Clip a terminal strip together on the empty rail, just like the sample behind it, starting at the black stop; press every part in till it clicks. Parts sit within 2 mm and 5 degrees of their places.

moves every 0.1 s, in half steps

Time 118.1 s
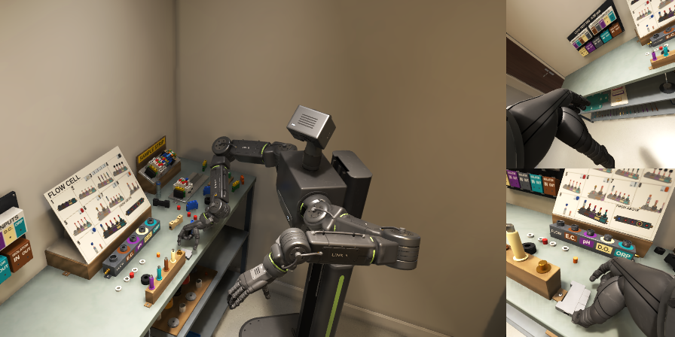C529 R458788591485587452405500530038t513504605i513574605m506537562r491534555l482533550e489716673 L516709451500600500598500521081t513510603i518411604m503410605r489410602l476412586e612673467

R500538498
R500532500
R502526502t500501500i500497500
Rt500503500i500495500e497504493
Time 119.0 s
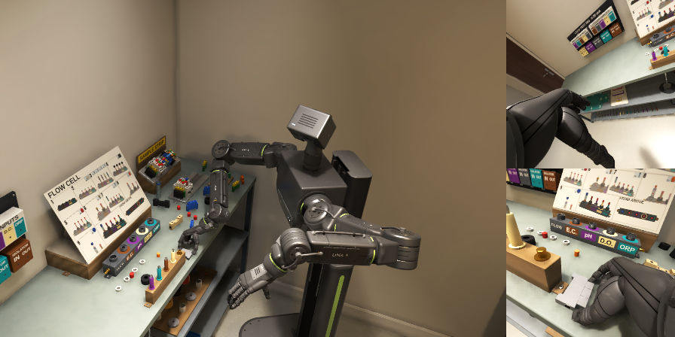C529 R458793591485587452405500530033t514507605i513567605m506537562r491534555l482533550e489719671 L516709451500600500598500521081t513510603i518411604m503410605r489410602l476412586e612673467

Rt499504500i500495500
Rt499504500i500495500
Rt499504500
Rt499504500i500495500
R502504500t499504500
Ri499495500
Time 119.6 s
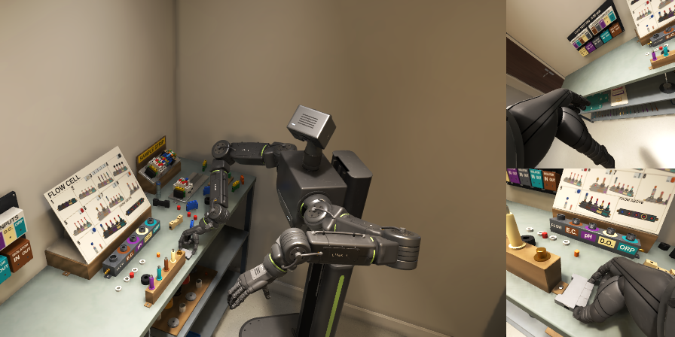C529 R458793591485587452405500530028t514510605i513565606m506537562r491534555l482533550e489720671 L516709451500600500598500521081t513510603i518411604m503410605r489410602l476412586e612673467

Ri500496499
Rt499511499i500489498m500500499r500500498l500500499
Rt500517497i501482496m500500497l501500498
Rt500519497i502482496r500500497
Rt500520496i502481495m500500497l501501498
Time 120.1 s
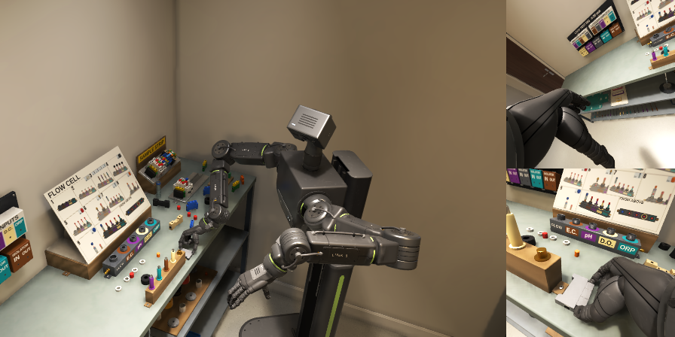C529 R458793591485587452405500530026t514512605i513563605m506537559r492534553l482533548e489720670 L516709451500600500598500521081t513510603i518411604m503410605r489410602l476412586e612673467

Rm500500497r500500498l501500498
Rr500500498
R502500500m500500497r500500498l500500498
R502484502
R498464502502496498500m500500498r500500498l500500498
R489434502513488497500t500516498i502484497m500500498r500500498l500500498e490444508
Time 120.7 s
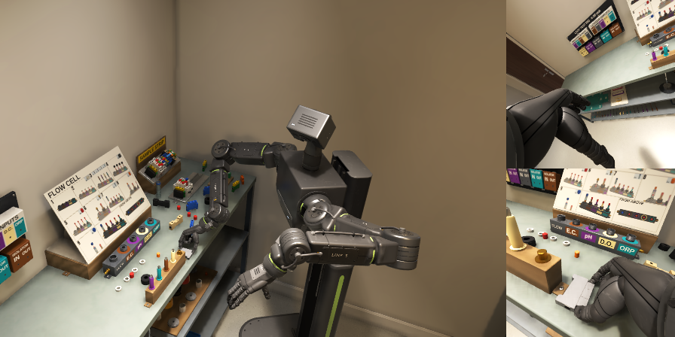C529 R458792591485587453404500530025t513512604i512563605m506537555r492534550l482533545e489719671 L516709451500600500598500521081t513510603i518411604m503410605r489410602l476412586e612673467

R479412502526480493500t500510499i501489499m500500498e482418500
R469410503539470492500t500509499i501491499m500501498r500501498l500501499e477404491
R461420502547462490500t501511499i502489498e475404476
R457436501553458493500t501513498i502487497e473410463 Le498500500
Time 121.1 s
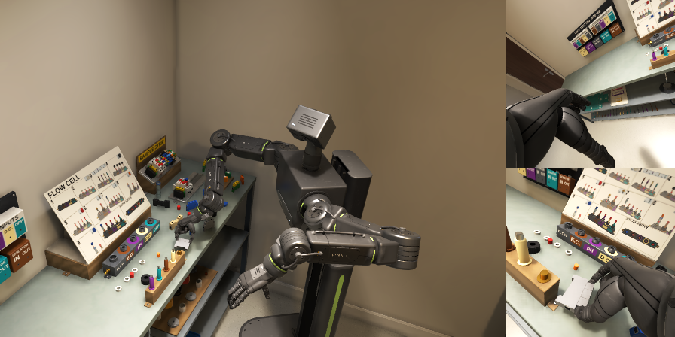C529 R453779592494594467401500516027t513511605i512563606m506538553r492534548l482534544e486705670 L516709451500600500598500521081t513510603i518411604m503410605r489410602l476412586e612673467

R455450500556456496500t501515498i502485497r500501499l500501499
R454462502559456501500t501517497i501484496
R456472503559456503500t501515498i501486497
R458478503558456507500t501513498i501488498r500501499
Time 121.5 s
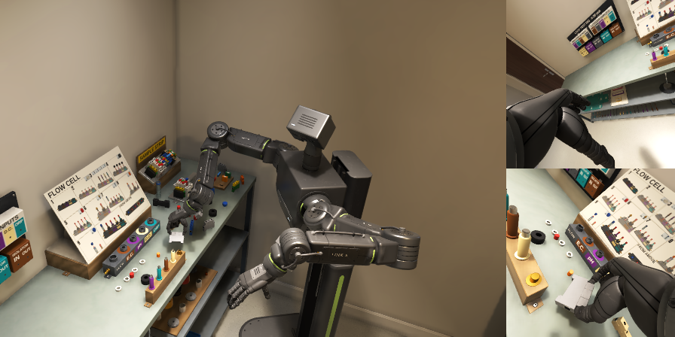C529 R447773592500600494400499495026t513511605i512563605m506538553r492535547l482535543e482694662 L516709451500600500598500521081t513510603i518411604m503410605r489410602l476412586e612673468

R458484503557456509500t501511499i502489499
R458490503559456513500t501510499i502490499e482478441
R458494503558456517500t501512499i502488498e485494449
R460498504554456522500t501514498i501486497e486496450
